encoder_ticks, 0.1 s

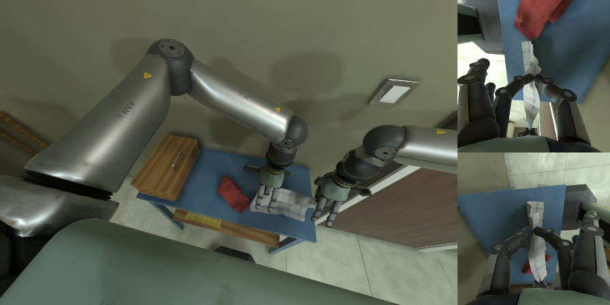R joints 110 52 -123 126 -69 0 -19, 417 -259 174, 0 0 -100, -100 1 0, 0, tips 0 -10 145, 23 87 142, 0 7 146, -23 78 145. L joints 103 -1 -111 102 -66 8 13, 415 -64 174, 0 0 -100, 100 0 0, 0, tips 0 10 146, 23 -78 145, 0 -7 148, -23 -78 145. Torso joints 788. Base. Camera 128 16 728, 60 14 -78, 23 -97 0
3296,2642,650,3480,1259,2047,1829,0,0,-10,145,23,87,142,0,7,146,-23,78,145,3222,2039,784,3214,1292,2144,2192,0,0,10,146,23,-78,145,0,-7,148,-23,-78,145,788,0,0,2048

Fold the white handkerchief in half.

3272,2607,630,3406,1296,2045,1790,0,0,15,131,23,90,140,0,-27,123,-23,78,145,3202,2030,754,3147,1312,2144,2136,0,0,-18,129,23,-78,145,0,32,120,-23,-78,145,787,0,0,2048
